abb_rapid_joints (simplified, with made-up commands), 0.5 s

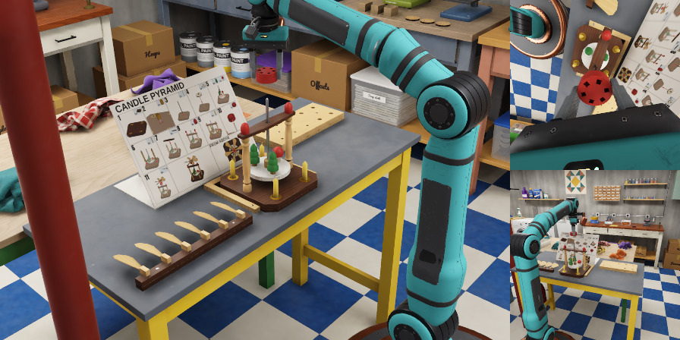R joints 0 -5 81 0 103 58, 581 -3 341, 0 -1 -100, 85 53 0, 55. Base. Camera -463 1129 904, 61 -63 -48, -73 -68 -3
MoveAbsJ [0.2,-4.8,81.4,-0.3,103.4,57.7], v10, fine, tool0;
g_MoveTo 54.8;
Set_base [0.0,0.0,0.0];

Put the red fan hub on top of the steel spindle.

MoveAbsJ [0.6,-5.8,86.5,0.4,99.2,58.0], v80, fine, tool0;
g_MoveTo 45.0;
Set_base [-0.2,-0.1,0.0];
